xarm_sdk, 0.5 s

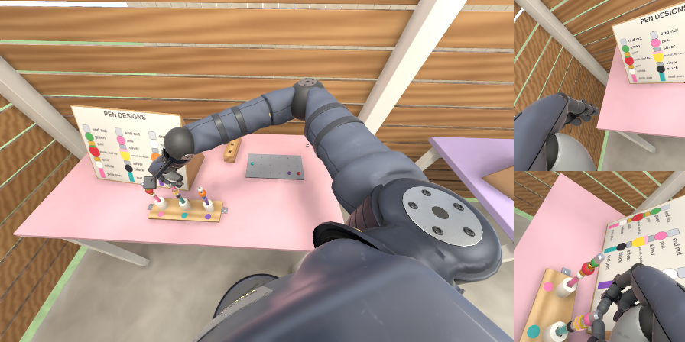R 519 11 161, 0 0 -100, 80 60 0, 2, tips 18 34 106, 18 57 108, 7 45 63, -10 43 56, -22 42 50. L 444 354 442, 0 0 -100, -100 0 0, 96, tips 15 12 123, 21 -106 124, 4 -106 125, -13 -107 122, -28 -104 102. Base. Head -34 52. Camera 112 -42 621, 51 -35 -79, -56 -83 0
right.set_servo_cartesian([518.6, 10.6, 161.0, -179.9, 0.0, 126.8])
right.set_gripper_position(14)
right.move_thumb(17.5, 34.1, 106.0)
right.move_index(18.5, 56.8, 107.7)
right.move_middle(6.8, 44.6, 62.8)
right.move_ring(-10.2, 43.1, 55.9)
right.move_little(-22.0, 42.1, 50.5)
left.set_servo_cartesian([444.4, 353.5, 441.7, 180.0, -0.1, -90.0])
left.set_gripper_position(850)
left.move_thumb(15.1, 12.0, 123.1)
left.move_index(21.1, -105.7, 124.2)
left.move_middle(4.0, -106.2, 125.3)
left.move_ring(-12.5, -106.9, 121.5)
left.move_little(-28.1, -104.4, 102.2)
base.move(0.0, 0.0, 0.0)
head.move(-34.1, 51.8)

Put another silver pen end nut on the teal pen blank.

right.set_servo_cartesian([515.9, 8.6, 159.9, -179.5, 0.2, 89.0])
right.set_gripper_position(0)
right.move_thumb(18.8, 43.1, 102.1)
right.move_index(20.5, 46.9, 102.7)
right.move_middle(6.8, 44.6, 62.7)
right.move_ring(-10.6, 42.6, 55.8)
right.move_little(-21.5, 42.1, 50.3)
left.set_servo_cartesian([444.7, 353.5, 441.5, 179.9, -0.1, -90.0])
base.move(-0.1, 0.0, 0.0)
